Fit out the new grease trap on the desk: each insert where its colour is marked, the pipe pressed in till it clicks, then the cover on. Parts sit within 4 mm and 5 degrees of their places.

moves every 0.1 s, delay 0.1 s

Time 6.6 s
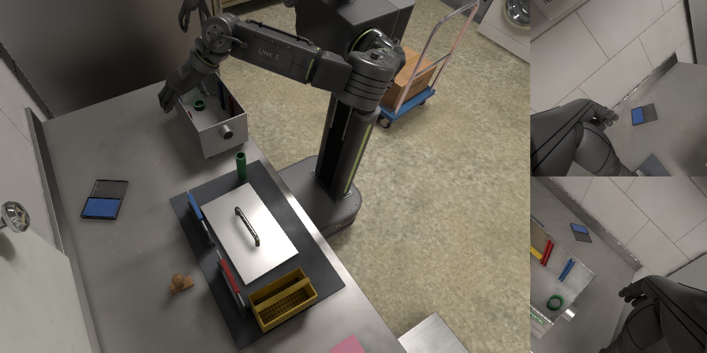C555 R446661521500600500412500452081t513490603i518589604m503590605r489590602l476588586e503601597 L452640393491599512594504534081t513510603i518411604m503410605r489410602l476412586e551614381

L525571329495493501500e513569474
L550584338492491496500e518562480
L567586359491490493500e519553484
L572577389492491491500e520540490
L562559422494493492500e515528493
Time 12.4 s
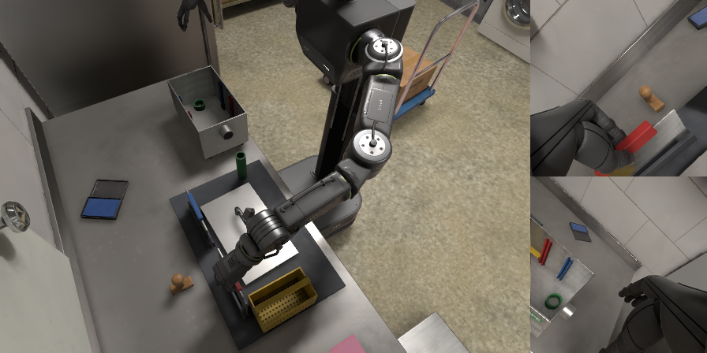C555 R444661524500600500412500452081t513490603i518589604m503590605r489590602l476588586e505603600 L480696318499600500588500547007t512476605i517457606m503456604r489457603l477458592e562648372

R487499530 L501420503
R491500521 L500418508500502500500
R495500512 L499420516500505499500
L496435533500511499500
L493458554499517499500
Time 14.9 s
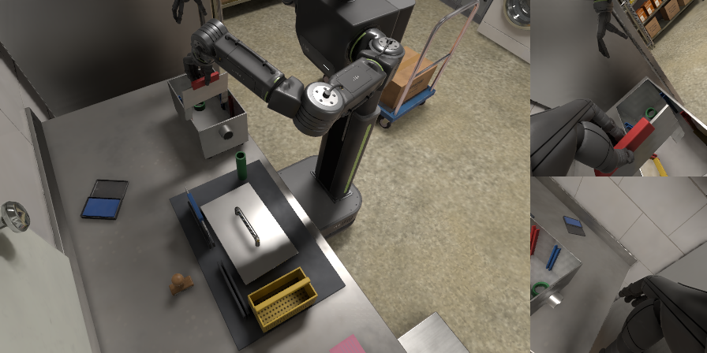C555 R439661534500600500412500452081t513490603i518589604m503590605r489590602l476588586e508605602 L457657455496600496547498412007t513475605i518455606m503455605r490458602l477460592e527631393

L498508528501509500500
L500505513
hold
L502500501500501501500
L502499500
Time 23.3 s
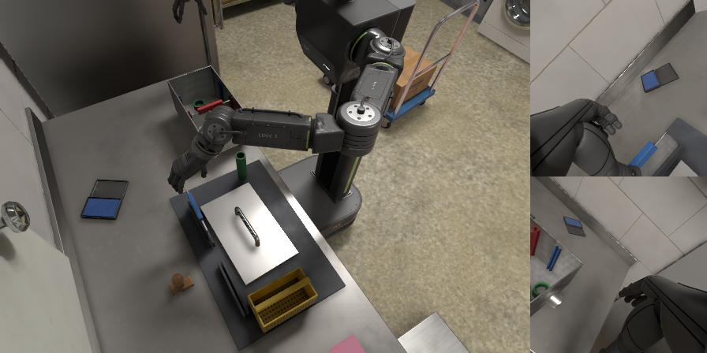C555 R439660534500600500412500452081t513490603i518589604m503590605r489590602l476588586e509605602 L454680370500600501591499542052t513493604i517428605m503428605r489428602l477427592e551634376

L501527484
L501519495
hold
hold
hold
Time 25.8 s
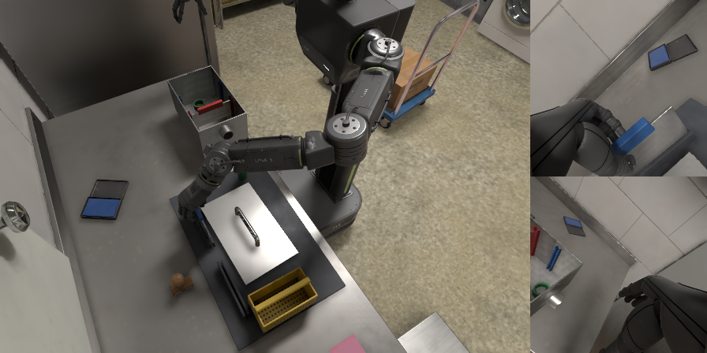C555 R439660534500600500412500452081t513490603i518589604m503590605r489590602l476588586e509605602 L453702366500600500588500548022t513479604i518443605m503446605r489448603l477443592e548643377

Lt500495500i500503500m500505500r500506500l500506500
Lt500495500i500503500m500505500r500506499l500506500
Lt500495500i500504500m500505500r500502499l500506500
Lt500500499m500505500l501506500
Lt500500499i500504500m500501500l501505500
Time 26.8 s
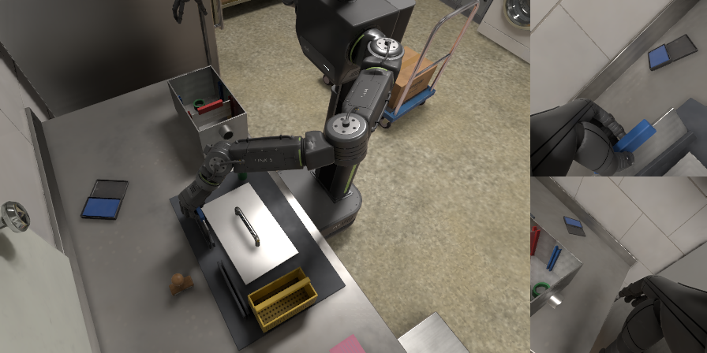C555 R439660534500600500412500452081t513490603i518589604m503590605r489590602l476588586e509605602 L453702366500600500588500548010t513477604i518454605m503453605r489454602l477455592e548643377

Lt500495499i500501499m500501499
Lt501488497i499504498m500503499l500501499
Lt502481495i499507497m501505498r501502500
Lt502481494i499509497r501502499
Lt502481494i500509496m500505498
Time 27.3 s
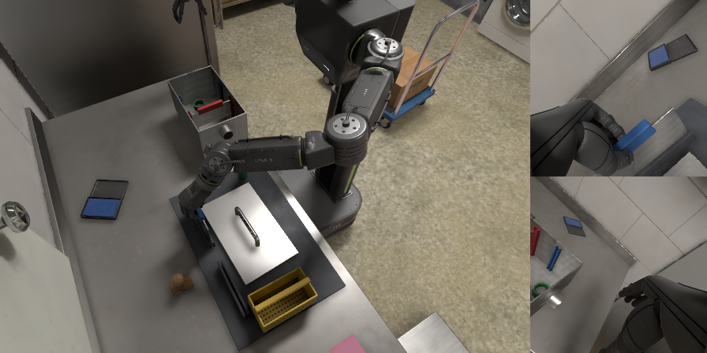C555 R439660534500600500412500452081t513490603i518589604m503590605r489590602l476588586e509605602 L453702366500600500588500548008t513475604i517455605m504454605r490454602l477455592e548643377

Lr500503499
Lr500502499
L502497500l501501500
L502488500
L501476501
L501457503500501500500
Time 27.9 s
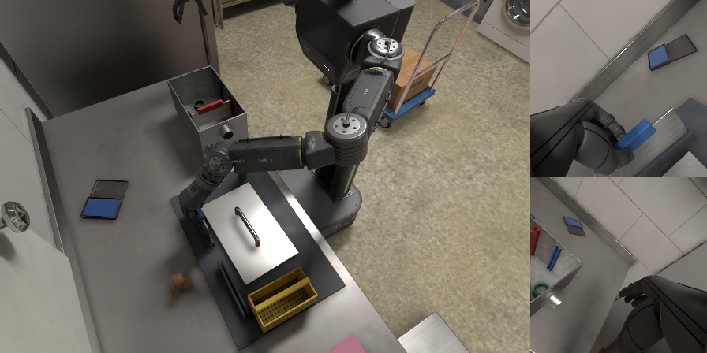C555 R439661534500600500412500452081t513490603i518589604m503590605r489590602l476588586e509605602 L453699366500600500588500548007t513474605i518455605m503454605r490454602l477455592e549642376

L501441507500502500500
L501430517500507500500
L500428530500512500500t501482494i498510496m501506497l500501500e499469503
L498435545499519500500
L497444558499524500500
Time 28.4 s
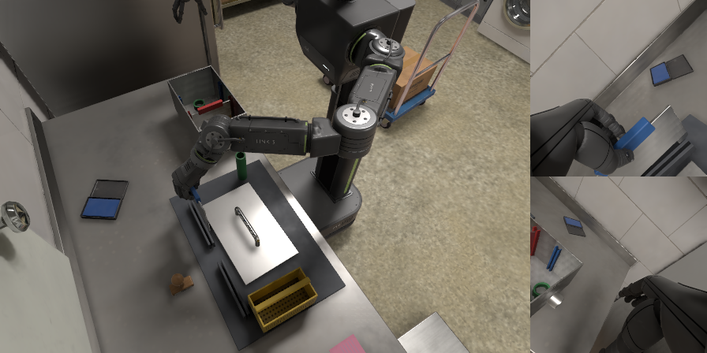C555 R439660534500600500412500452081t513490603i518589604m503590605r489590602l476588586e509605602 L453676372500600500592500540007t514474604i517454605m503455605r490455601l478456592e550631377

L497455568499528500500
L497464574499531499500
L497474578499533499500e482489512
L496480580500534500500t499483494i501512495r500500501e478492514
L496486582500534500500e476495516
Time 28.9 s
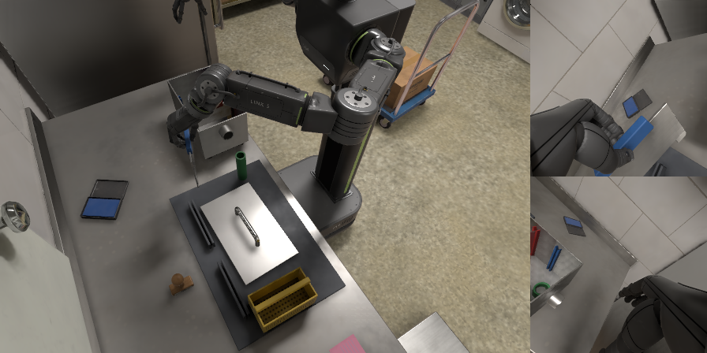C555 R439660534500600500412500452081t513490603i518589604m503590605r489590602l476588586e509605602 L451660401501600498600499500007t514473604i516453605m503455605r490455601l478456592e545625380

L497490582500534500500e471499519
L497495583500534500500i498511496r500502499l500501500e469501522
L497497583500535500500e466503526
L497498583500535501500e464504530
L497499582500535501500e462506535
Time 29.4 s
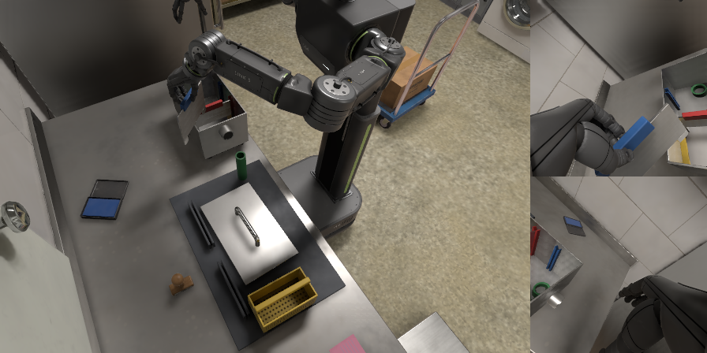C555 R439661534500600500412500452081t513490603i518589604m503590605r489590602l476588586e509605602 L449657435499600497588499453007t513474605i517454606m503455605r489455602l477457592e532625390

L497499582500535501500e461508540
L497500581500534501500e460508546
L497500577500532501500e463508549
L498502570500529501500e469507548
L499505553500522501500e477509539
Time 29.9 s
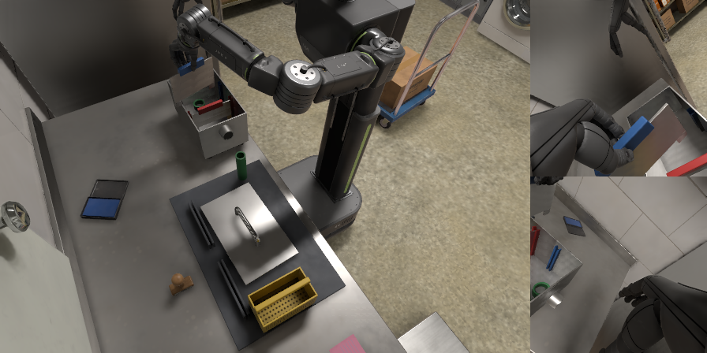C555 R439661534500600500412500452081t513490603i518589604m503590605r489590602l476588586e509605602 L446657471497600497552499415007t513474605i517454606m503455605r489455602l477457592e517627408

L501508536500515501500e484509528
L502507518500508501500
L502503507
hold
Lt498483494i500512495l500501499
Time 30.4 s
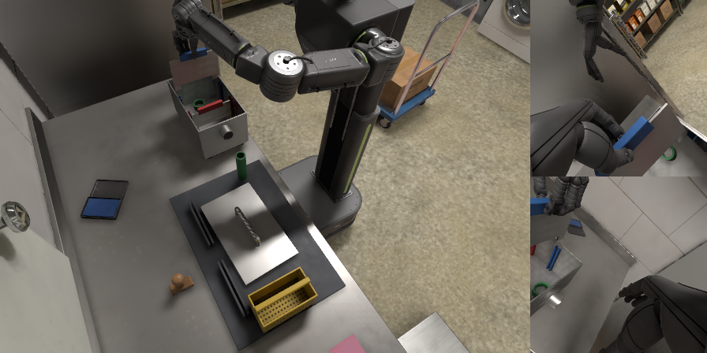C555 R439661534500600500412500452081t513490603i518589604m503590605r489590602l476588586e509605602 L446660481495600497540499408007t513474605i517454606m503455605r489455602l477457592e513630415

L502499500
hold
hold
hold
L503498498
hold
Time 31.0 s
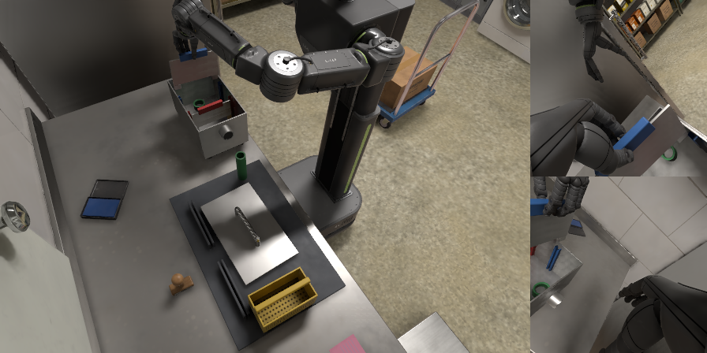C555 R439661534500600500412500452081t513490603i518589604m503590605r489590602l476588586e509605602 L446660481495600497540499408007t513474605i519454606m503455605r489455602l477457591e513630415

hold
hold
Lr500501500l501500500
hold
hold
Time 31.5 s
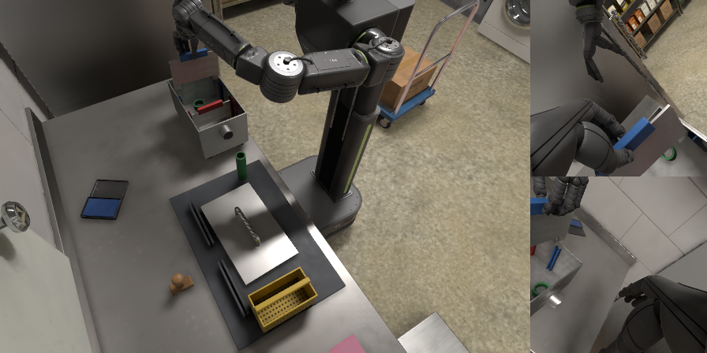C555 R439661534500600500412500452081t513490603i518589604m503590605r489590602l476588586e509605602 L446660480495600497540499408007t513474605i519454605m503455605r489455602l478456592e513630414

L502499500
L502501501500499500500
L503502502499499499500
L503503503499498499500
L503503503
L504504502499499500500
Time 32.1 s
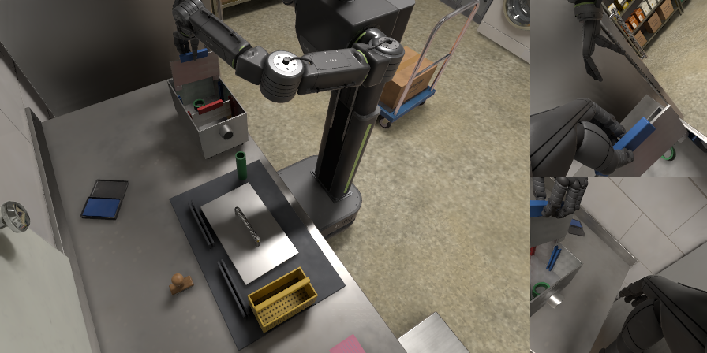C555 R439661534500600500412500452081t513490603i518589604m503590605r489590602l476588586e509605602 L446661481496600496541498409007t513474605i519454605m503455605r489455602l478456592e513630415

L504505501
L504505501
L504505501
L504505501
L504505501
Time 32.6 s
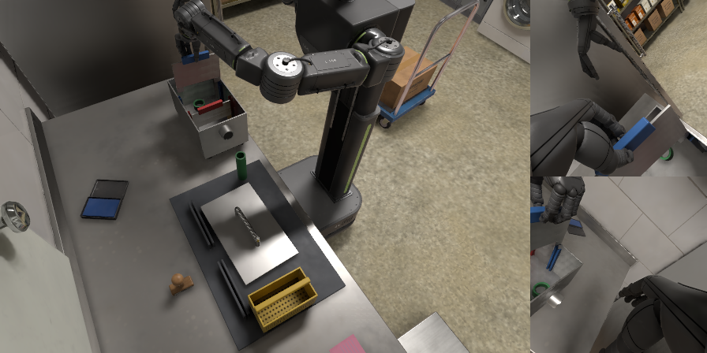C555 R439661534500600500412500452081t513490603i518589604m503590605r489590602l476588586e509605602 L447664482496600495542497409007t513474605i519454605m503455605r489455602l478456592e513631415

L504505500r501502499l500499500
L503505500
L501505499501500499500
L500505498
L500505498501500498500
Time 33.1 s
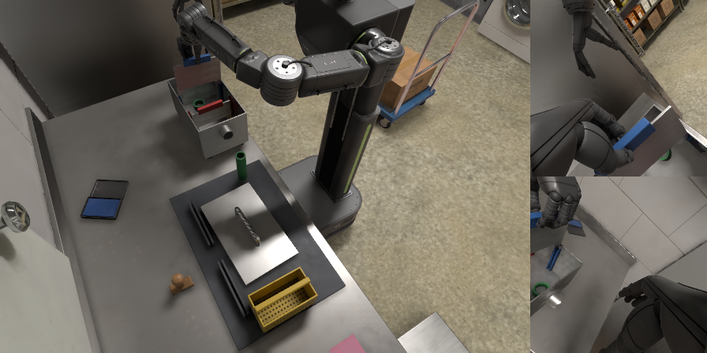C555 R439661534500600500412500452081t513490603i518589604m503590605r489590602l476588586e509605602 L447667482497600496542498409007t513474605i519454605m503455605r490455602l478455592e513633414

L500505498
L500505498
L500504499500500499500
hold
hold
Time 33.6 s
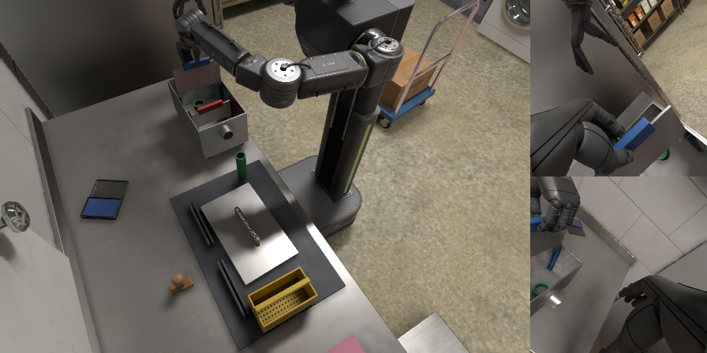C555 R439661534500600500412500452081t513490603i518589604m503590605r489590602l476588586e509605602 L447669481499600497542497409007t513474605i519454605m503455605r490455602l478455592e512635415

hold
hold
L500508498501500499500
L499519498502500498500
L498531497502500497500e499518502
Re498501500 L498538498502500497500e498520503
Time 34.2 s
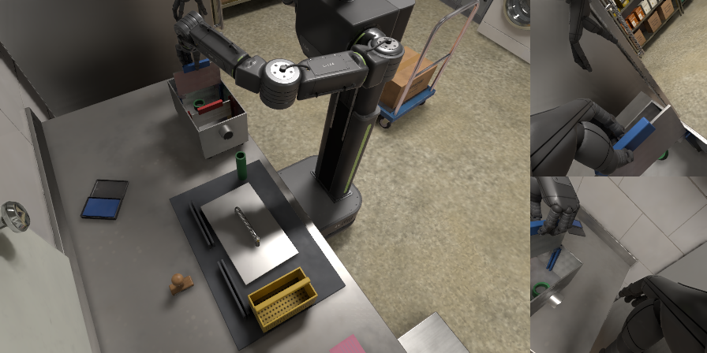C555 R439661534500600500412500452081t513490603i518589604m503590605r489590602l476588586e509605602 L446675481501600498542498409007t513474605i519454605m503455605r490455602l478455592e512638415

L500542498
L501542499
L502540500
L502536500
L502528500
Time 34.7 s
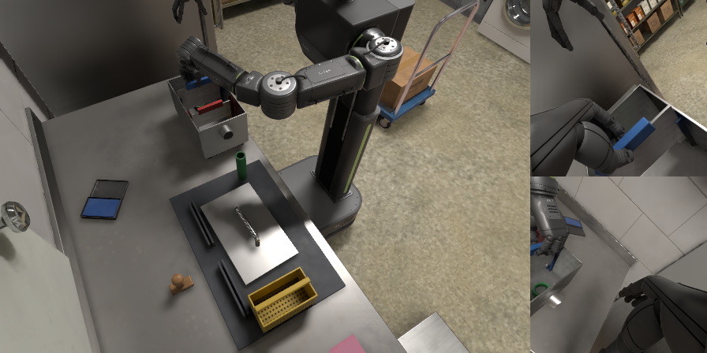C555 R439661534500600500412500452081t513490603i518589604m503590605r489590602l476588586e509605602 L445693481503600499542498409007t513474605i519454605m503455605r490455602l478455592e512648416

L502520499
L502510499
L502504500
hold
hold
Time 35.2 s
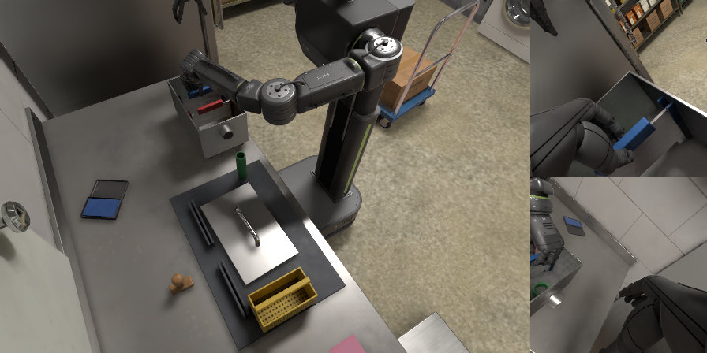C555 R439660534500600500412500452081t513490603i518589604m503590605r489590602l476588586e509605602 L445698481503600499542498409007t513474605i519454605m503455605r490455602l478455592e512651416

L502500500t499491497i498506497m500503498r500501500
Lt500499500i500500501m500500501r500500501
Lt500501500i501499500m500499500r500499500l500499500
L502498499t500501500i501498500m500498500r500498500l500498500
L502489499t500501499i500498499m500497499r500497499l500497500
L502476499500500501500t500502500i500497500m500497500r500497500l500496500e499485498
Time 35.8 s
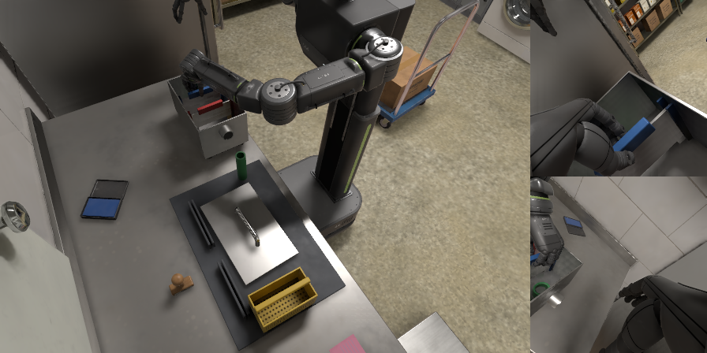C555 R439661534500600500412500452081t513490603i518589604m503590605r489590602l476588586e508605602 L445698481503600499542498409012t513477605i519452606m503453605r490453602l478453592e512651416

L502457497501499502500t500507500i500490500m500490500r500492500l500491500e499475495
L505445492501496502500t500511500i499485500m500487500r500488500l499484500
L511449475501487502500t500514500i499483500m500483500r500484500l499484501
L519461456500477501500t500512500i499485500m500485500r500482500l499484500
L524478441500470501500t500506500m500490500r500488500
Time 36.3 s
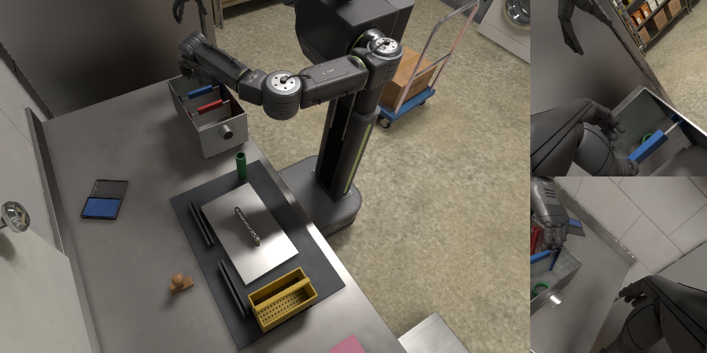C555 R439661534500600500412500452081t513490603i518589604m503590605r489590602l476588586e509606602 L448680475500600500552500415046t513491605i518432606m503433605r490435602l477433592e516640407

L527489436501466500500r500493500e543478445
L527497435501465500500l500497500
L527500436500465499500
L526500436500466499500
L526500436500466499500
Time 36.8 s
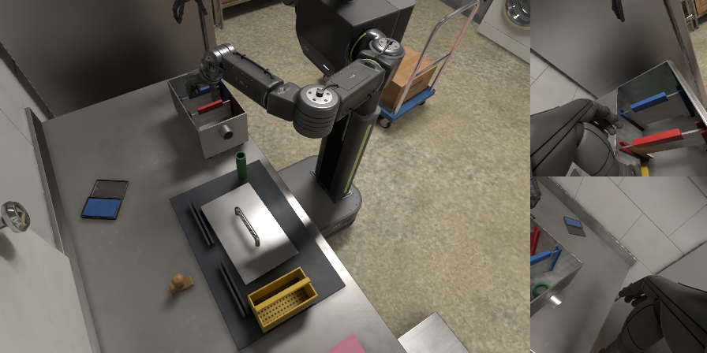C555 R439660534500600500412500452081t513490603i518589604m503590605r489590602l476588586e509605602 L458677448500600501587500450052t513493605i518428606m503429605r490428602l477426592e535632386

L526500435500466500500
L527500434499465500500e544495475
L527500434499465500500e543494479
L527500435499465499500
L526500435500465499500
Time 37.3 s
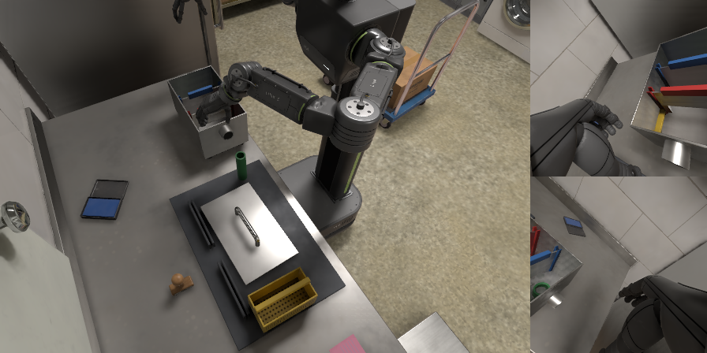C555 R439660534500600500412500452081t513490603i518589604m503590605r489590602l476588586e509605602 L469677421499600501600501498052t513493605i518428606m503429605r490428602l477427592e554630375

L526500435500465499500
L526500435500465499500
L526500435499466499500
L526500434499465499500e529501494
L526500434499465499500e526497496
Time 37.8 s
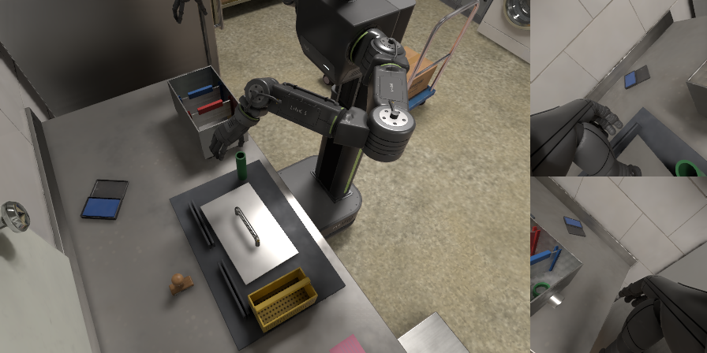C555 R439660534500600500412500452081t513490603i518589604m503590605r489590602l476588586e508605602 L480677391500600501586500550052t513493605i518428606m503429605r490428602l477427592e569632371

L526500435499465499500e524488498
L526500435499465499500e521483500
L526500435499465499500e516479502
L526500435499465499500e511481503
L526500434499465499500e507489502
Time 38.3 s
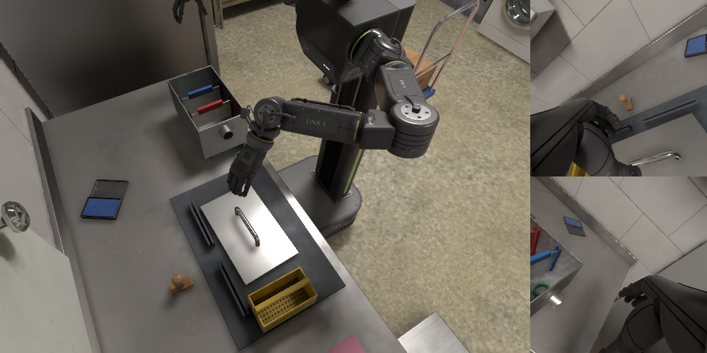C555 R439660534500600500412500452081t513490603i518589604m503590605r489590602l476588586e508605602 L491677364500600501551499586052t513493605i518428606m503429605r490428602l477427592e578626371

L527501434499465499500e504495501
L527502434499465499500e500495501
L527503435499465499500e495496501
L526505435499465499500e490498501
L526508435499465499500e484501501
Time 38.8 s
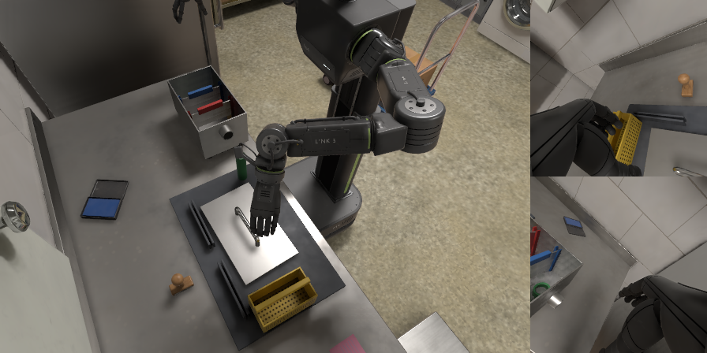C555 R439660534500600500412500452081t513490603i518589604m503590605r489590602l476588586e508605602 L501679340500600501509499600052t513493605i518428606m503429605r490428602l477427592e579624371

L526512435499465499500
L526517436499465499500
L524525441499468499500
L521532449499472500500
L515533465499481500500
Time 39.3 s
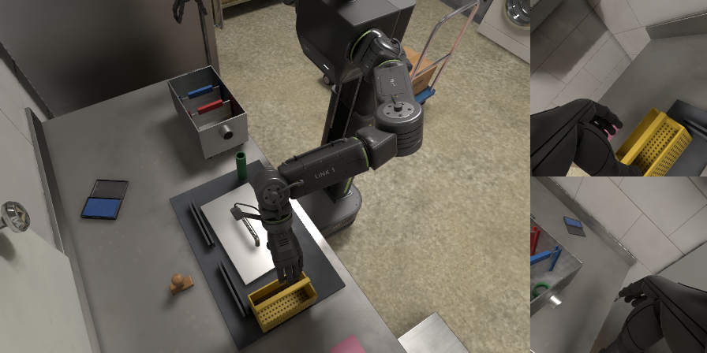C555 R439660534500600500412500452081t513490603i518589604m503590605r489590602l476588586e509605602 L511688313500600501459498591052t513493605i518428606m503429605r490428602l477427592e569629371

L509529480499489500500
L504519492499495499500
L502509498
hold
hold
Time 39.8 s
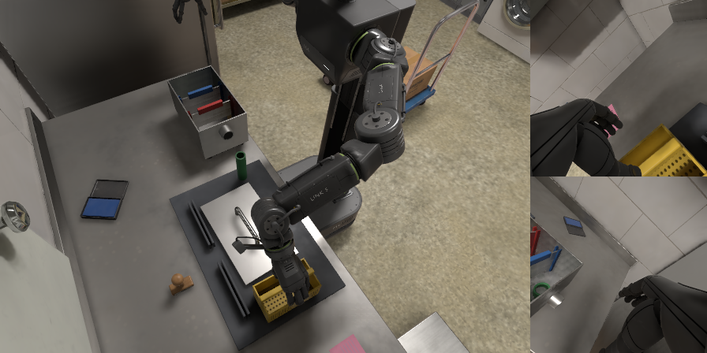C555 R439660534500600500412500452081t513490603i518589604m503590605r489590602l476588586e509605602 L513695309500600501452500588052t513493605i518428606m503429605r490428602l477427592e564634372

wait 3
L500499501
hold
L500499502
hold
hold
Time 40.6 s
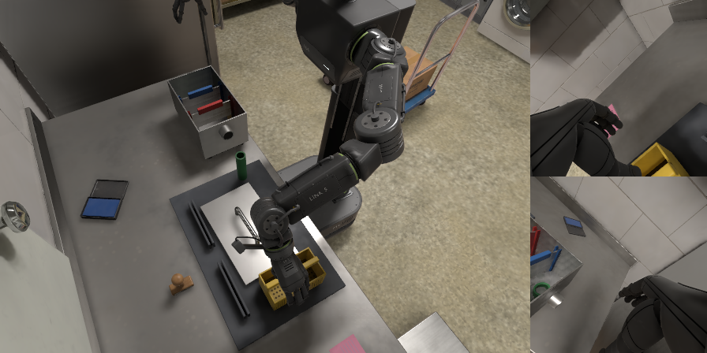C555 R439660534500600500412500452081t513490603i518589604m503590605r489590602l476588586e509605602 L512695309501600501453500588052t513493605i518428606m503429605r490428602l477427592e563634372

hold
L505499508e507493500
L509499516e516491498
L514498526499500501500e528489496
L517498532e530486497
L516498531e525487498
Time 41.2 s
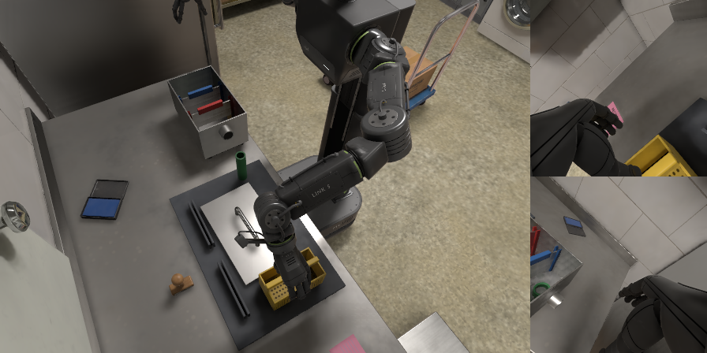C555 R439660534500600500412500452081t513490603i518589604m503590605r489590602l476588586e509605602 L515695315500600500453500588052t513493605i518428606m503429605r490428602l477427592e571630371

L514499525e517487500
L509499516e509490501
Le503494501
hold
hold
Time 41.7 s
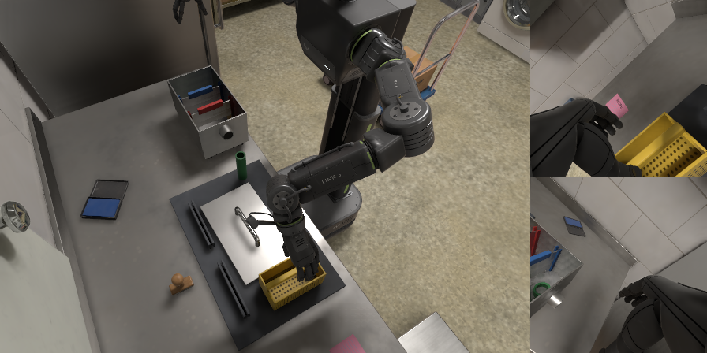C555 R439660534500600500412500452081t513490603i518589604m503590605r489590602l476588586e508605602 L519694323499600499453500588052t513493605i518428606m503429605r490428602l477427592e576627371

hold
L501509500t500497500i499502500m500503500r500503500l500502500
L501519500t500495500i499504500m500505500r500505500l500504500
L500528500m500505500
L500531501t500496500i500504500m500505500r500505500l500503500
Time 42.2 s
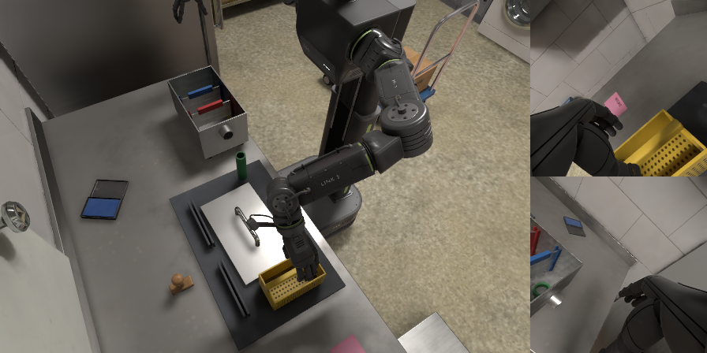C555 R439660534500600500412500452081t513490603i518589604m503590605r489590602l476588586e508605602 L519701322500600500453500588044t513489605i517432606m503434605r490432602l477431592e574629370

L500529501t500496500i500505500m500505500r500505500l500503500
L501524501500500500500t500496500i500505500m500505500r500505500l500503500
L502515501t500496500i500506500m500505500r500505500l500503500
Lt500496500i500506500m500505500r500505500l500503500
L501502501t499496500i500507500m500505500r500505500l500503500
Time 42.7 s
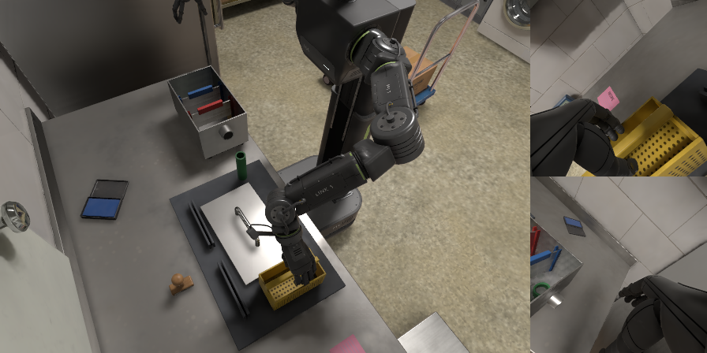C555 R439660534500600500412500452081t513490603i518589604m503590605r489590602l476588586e509605602 L519709322500600500453500588029t513483605i517441606m503442605r490441602l477435592e572632370

Lt499495500i500507500m500505500r500505500l500503500
Lt500495500i500507500m500505500r500505500l500503500
Lt500495500i500507500m500505500r500505500l500503500
Lt500495500i500507500m500505500r500505500l500503500
Lt500495500i500507500m500505500r500505500l500504500
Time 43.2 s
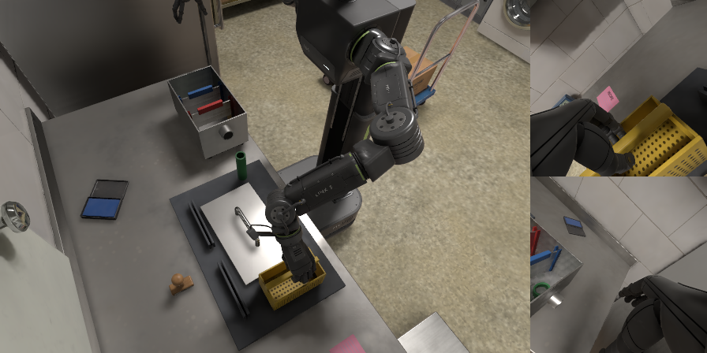C555 R439660534500600500412500452081t513490603i518589604m503590605r489590602l476588586e508605602 L519709322500600500453500588013t513476605i517451606m503449605r490448602l477440592e572633370

Lt500495500i500508499m500505500r500505500l500504500
Lt500499500i500502499m500505500r500505500l500505500
Lt500497499i500503499m500501500r500506500l500506500
Lt501490497i500506498m500501499r500508500l500510500
Lt501484496i500509498m500501499r500502499l500513500
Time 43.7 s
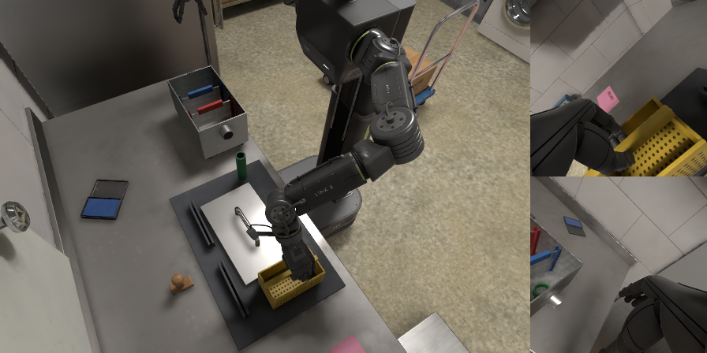C555 R439660534500600500412500452081t513490603i518589604m503590605r489590602l476588586e508605602 L519709323500600500453500588011t513477605i518453606m503453606r490454603l477449592e572632370

Lt501481494i499510496m501503498r500503498
Li499510496r500504498
Lt501483495r500503499
L501493501
L501483501i499511496r501503499
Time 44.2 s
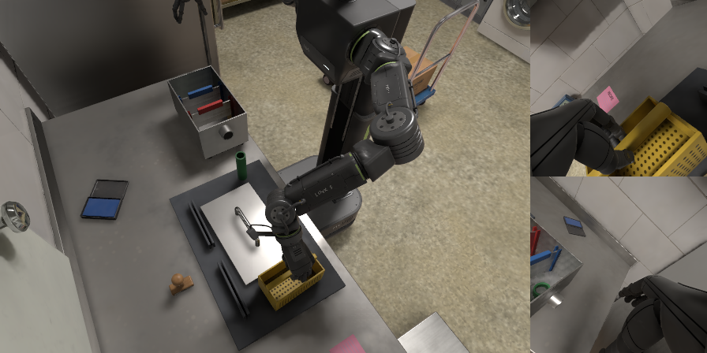C555 R439660534500600500412500452081t513490603i518589604m503590605r489590602l476588586e508605602 L519708323500600500453500588009t513475605i518453606m504453605r489455603l477458592e572632370

L500466502500501500500e508486501
L499449505500503500500e511478502
L496434511500508500500e514464506
L493427520500514500500e515457509
L489428529500520500500e518456512
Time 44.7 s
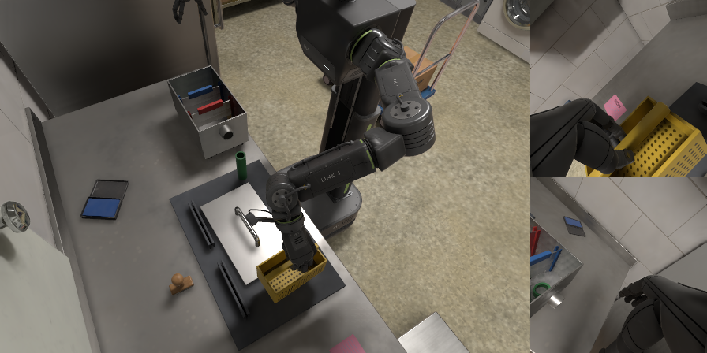C555 R439660534500600500412500452081t513490603i518589604m503590605r489590602l476588586e509605602 L517688325500600500459500591009t514475605i517453606m504453605r489455603l477458592e577622372

L485436538500527500500e520464511
L482448544500531499500e520475509
L481460547500534499500t499484495e519484506
L481472549501535499500e516491504
L480481549501536500500e513495503
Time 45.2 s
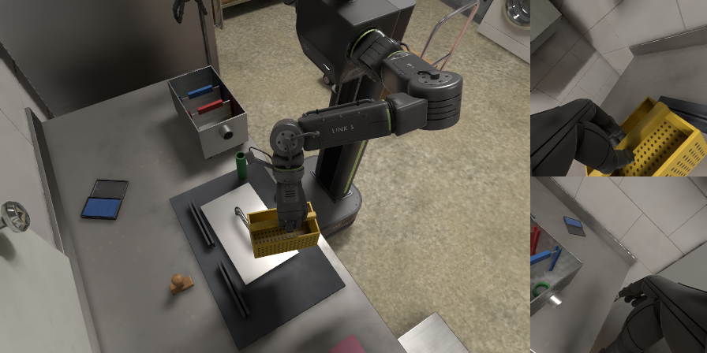C555 R439660534500600500412500452081t513490603i518589604m503590605r489590602l476588586e508605602 L509666344500600500506500600009t513475605i517453606m504453605r489455603l477458592e586611375

L480487549501536500500
L479492549501536500500
L480495549501535500500e504507497
L480498549501535501500e501510496
L480499549500535501500t499484495r501504498e499514494
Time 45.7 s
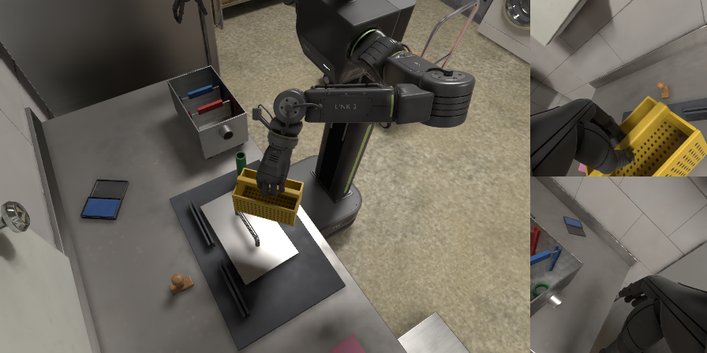C555 R439660534500600500412500452081t513490603i518589604m503590605r489590602l476588586e508605602 L501664363500600500550500587009t513475605i517453606m504453605r489455603l477458592e589612375

L480500549500536501500e496512495
L480500549501536500500e492512495
L480500549501536500500e489507497
L480499549501535500500m499502500r500503499
L480499549501535501500
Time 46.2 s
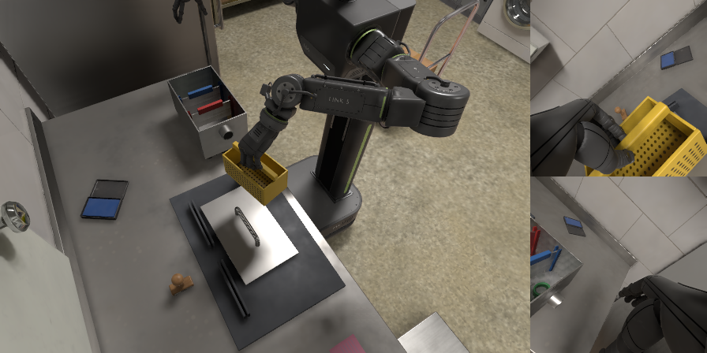C555 R439660534500600500412500452081t513490603i518589604m503590605r489590602l476588586e508605602 L493664382501600499586500552009t513475605i517453606m504453605r490455603l477459592e586616373

L480500549501535501500
L479500549501536501500
L479500549501536500500
L479500549501536500500e471494504
L480500549501536500500e469495505
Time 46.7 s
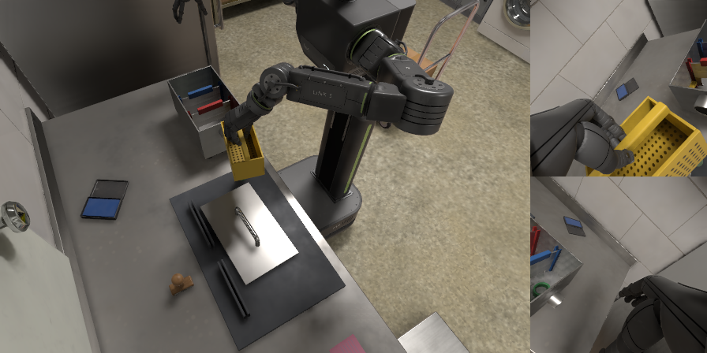C555 R439660534500600500412500452081t513490603i518589604m503590605r489590602l476588586e508605602 L483664404501600499600499498009t513475605i517453606m503453605r489455603l477459592e576614374

L480499549501535501500t498484495r501504498e466497506
L480500549501535501500e463501507
L479499549501535501500e460504508
L479500549501536501500e457507510
L479500549501536501500
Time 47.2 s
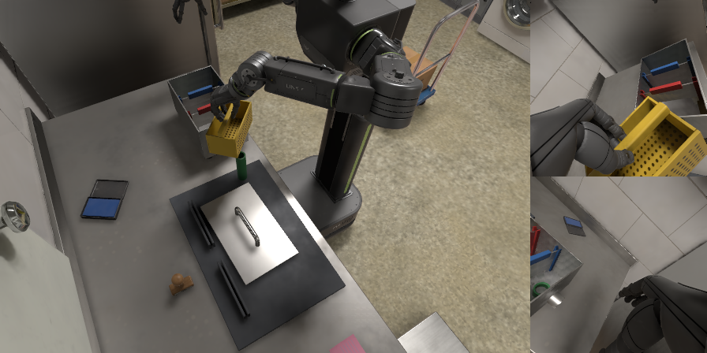C555 R439660534500600500412500452081t513490603i518589604m503590605r489590602l476588586e508605602 L475663422501600499589499455009t513475605i517453606m503453605r490455603l477459592e561614377

L480500549501535501500
L480500549501535500500
L481500547501534500500
L482501544501532500500e453515524
L486504537501527501500
